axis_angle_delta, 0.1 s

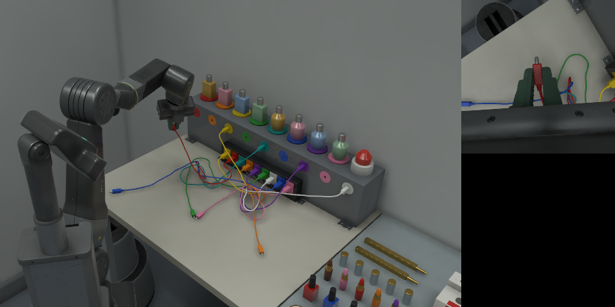R 535 -300 176, 42 6 -91, 14 -99 0, 11. Base. Camera -969 -167 1068, 81 -18 -55, -20 -98 2

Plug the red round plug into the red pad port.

position: 2.8 -0.8 -0.1; rotation: -0.02 -0.01 -1.00 16.3; gripper: 0.0
base: 0.0 0.0 0.0
